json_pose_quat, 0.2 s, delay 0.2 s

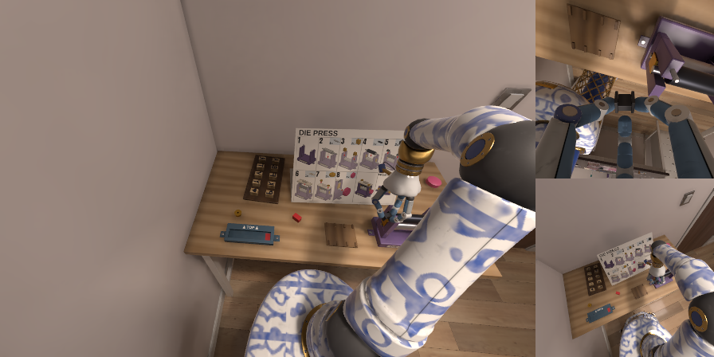R 372 -187 182, -36 2 -93, -25 -96 8, 21, tips 0 -21 147, 18 11 147, -12 7 144. Base. Camera 17 156 744, 65 4 -76, 7 -100 0
{"arm": {"position": [0.372, -0.187, 0.182], "rotation": [0.017, 0.974, -0.131, -0.182], "gripper": 0.021, "thumb": [0.000, -0.021, 0.147], "index": [0.018, 0.011, 0.147], "middle": [-0.012, 0.007, 0.144]}, "base": [0.000, 0.000, 0.000]}

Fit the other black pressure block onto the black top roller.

{"arm": {"position": [0.397, -0.231, 0.174], "rotation": [0.048, 0.954, -0.220, -0.198], "gripper": 0.006, "thumb": [0.000, -0.016, 0.145], "index": [0.014, 0.004, 0.145], "middle": [-0.012, 0.006, 0.144]}}
